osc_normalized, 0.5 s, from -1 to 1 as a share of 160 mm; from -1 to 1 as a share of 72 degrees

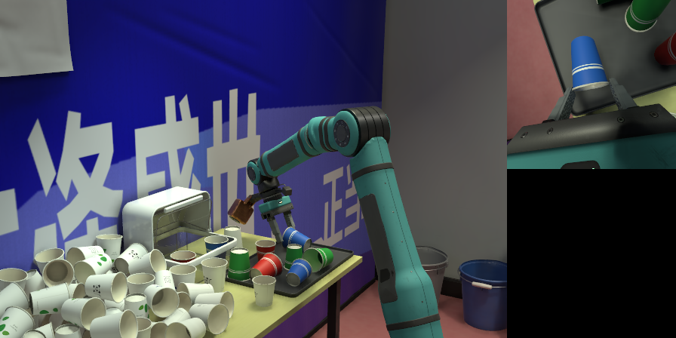R 588 -449 764, -42 11 -90, 26 97 0, 64. Camera -174 1451 1462, 41 -88 -23, -91 -42 0

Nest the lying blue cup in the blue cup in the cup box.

[0.085, 0.162, 0.436, -0.043, -0.195, 0.045, -0.15]
